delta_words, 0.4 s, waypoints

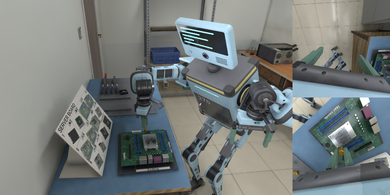R -12 608 831, 1 100 1, -26 1 -97, 16. L 387 526 601, 1 100 0, -99 1 17, 110. Base. Camera 751, 0 48 88, 100 1 0

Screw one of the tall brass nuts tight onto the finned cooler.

R right 1 down 25 near 65 ccw 7 close 16 L tipaway 0 B500500500
